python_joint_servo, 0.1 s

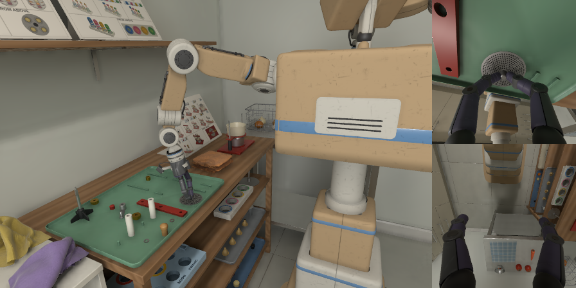R joints 141 -11 -101 90 -68 49 106, 283 15 329, 0 0 -100, 0 100 0, 126, tips 0 -74 146, 0 74 147. L joints 61 139 -146 104 -17 21 -111, -165 509 22, 9 -22 -97, 92 38 0, 6, tips 0 11 145, 0 -12 146. Torso joints 543. Base. Camera -885 -7 518, 83 46 -33, 47 -88 -5
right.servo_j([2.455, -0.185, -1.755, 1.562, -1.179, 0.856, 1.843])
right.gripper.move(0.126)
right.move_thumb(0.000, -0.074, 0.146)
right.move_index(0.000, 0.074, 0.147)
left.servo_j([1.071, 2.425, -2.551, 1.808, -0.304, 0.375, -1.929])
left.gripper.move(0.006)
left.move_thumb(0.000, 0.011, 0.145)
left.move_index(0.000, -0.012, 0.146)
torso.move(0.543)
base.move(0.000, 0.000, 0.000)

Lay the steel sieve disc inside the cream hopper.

right.servo_j([2.455, -0.183, -1.754, 1.565, -1.179, 0.855, 1.843])
left.servo_j([1.014, 2.440, -2.509, 1.841, -0.303, 0.389, -1.919])
left.gripper.move(0.000)
left.move_thumb(0.000, 0.003, 0.142)
left.move_index(0.000, 0.001, 0.141)
